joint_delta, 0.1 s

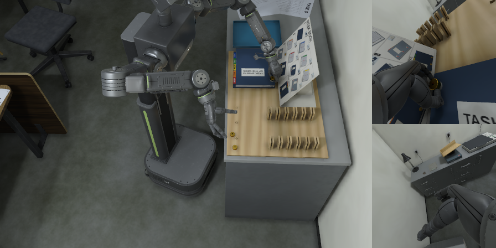R joints -4 127 15 128 -105 67 0, 496 -344 516, 83 20 -53, -4 -91 -41, 81, tips 13 -10 103, 18 89 104, 3 90 105, -11 90 102, -24 88 86. L joints 59 62 -103 82 -67 14 136, 489 334 47, 1 0 -100, -78 62 -1, 15, tips 15 -20 91, 14 -59 92, 5 -36 59, -8 -34 52, -18 -33 47. Torso joints 892. Base. Camera 765 -1049 1624, -31 48 -82, 89 44 -8

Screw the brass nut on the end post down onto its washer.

R501500500501500500500500 L528502456514464467574499t500501500i500500500m500500502r500500502l501501502 B500500500
